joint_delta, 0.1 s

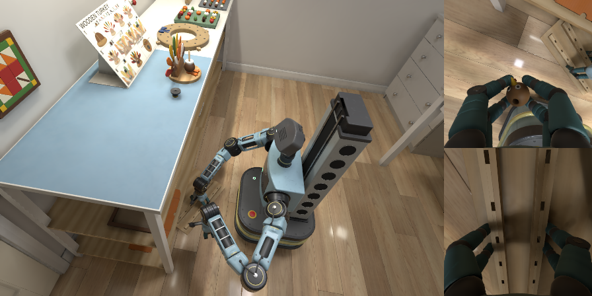R joints 55 8 -88 66 -121 74 -92, 454 -4 43, 0 0 -100, 90 -44 0, 78, tips 19 -47 131, 19 47 131, -19 47 131, -19 -47 131. L joints 65 77 -66 131 -94 93 -17, 361 270 284, -1 -1 -100, 35 -94 1, 11, tips 19 14 131, 19 -14 131, -19 -15 131, -19 13 131. Torso joints 31. Base. Camera 324 738 1468, 3 -66 -75, -99 -14 8

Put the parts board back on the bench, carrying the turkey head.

R502501498507494502507485t500536493i500447486m500447486r500553485 L500500500500500500500499t500500500i500500500m500500500r500500500 B498500500
